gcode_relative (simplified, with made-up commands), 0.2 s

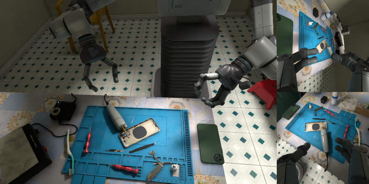R 617 -353 169, 50 35 -79, 54 -84 -3, 66, tips 0 -42 146, 12 40 147, -12 40 147. L 667 -9 156, 46 -74 -49, -10 -59 80, 31, tips 0 28 130, 12 -20 131, -12 -20 131. Camera 1077 -134 632, -67 -14 -73, -12 99 -8

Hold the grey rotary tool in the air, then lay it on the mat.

T1 G91 G1 X21.9 Y9.8 Z-16.2 A-1.9 B1.9 C2.0 S65.8
T2 G91 G1 X10.8 Y-21.0 Z-6.6 A0.3 B5.1 C2.0 S25.0
T2 M100 (thumb) 0.0 -2.8 -0.4
